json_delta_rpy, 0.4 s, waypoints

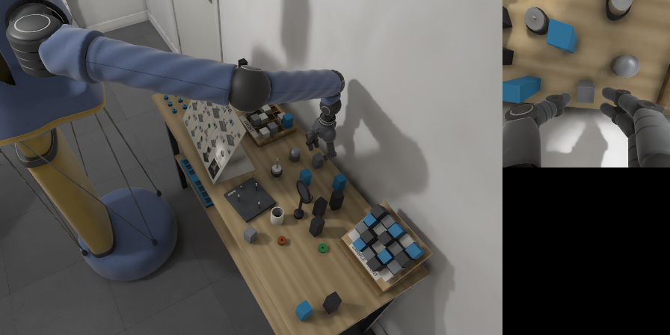R 906 -449 94, 0 1 -100, -15 99 1, 52, tips 0 -38 176, 15 37 178, -15 36 178. Base. Camera 246 -1256 1296, 24 56 -79, 92 -40 0

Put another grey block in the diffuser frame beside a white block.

{"arm": {"position": {"x": 1.9, "y": -0.9, "z": -27.3}, "rotation": {"roll": -0.1, "pitch": -0.1, "yaw": 0.0}, "grip": 0.29, "thumb": {"thumb_x": 0.0, "thumb_y": 3.3, "thumb_z": 0.0}, "index": {"index_x": 0.0, "index_y": -3.3, "index_z": 0.0}, "middle": {"middle_x": 0.0, "middle_y": -3.3, "middle_z": 0.0}}, "base": {"forward": 0.1, "left": -0.1, "turn_left": 0.0}}
